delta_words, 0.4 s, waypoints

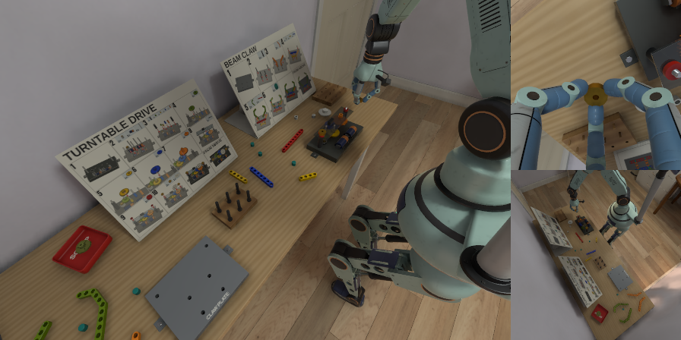R 368 548 805, 0 100 1, -98 0 18, 20, tips 0 -18 146, 15 9 146, -16 9 146. Base. Camera 1355, -5 76 65, 100 6 0

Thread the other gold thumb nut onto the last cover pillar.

R left 21 up 32 near 15 ccw 33 close 15t500511496i486491493m513493494 B500500500
